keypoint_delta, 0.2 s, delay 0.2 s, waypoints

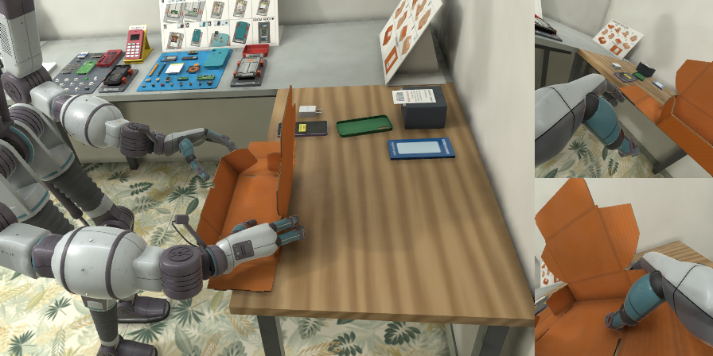R -73 758 771, 31 50 81, 94 -26 -20, 85, tips 34 6 153, 30 111 155, 6 111 154. L -228 786 1076, 69 48 -54, -65 8 -76, 100, tips 21 3 153, 30 -118 155, 6 -118 154. Base. Camera 1531, -7 62 78, 99 11 0

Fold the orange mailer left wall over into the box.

R498515505504511494510497494t458496493i500500500m500500500 L502508499498499495504499503i500499500m500499500 B500500500
